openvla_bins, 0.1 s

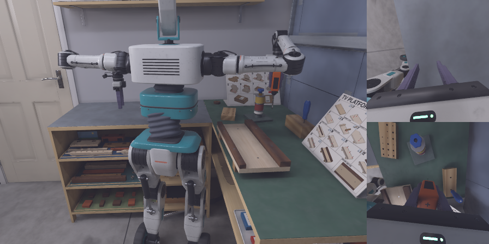R 517 -208 1286, 2 94 35, 97 7 -24, 42. L -415 -112 1522, 2 93 36, -6 -36 93, 60. Base. Camera 542, -2 -93 -36

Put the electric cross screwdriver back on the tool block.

134 129 127 128 125 127 63 128 128 128 128 128 128 120 128 128 128
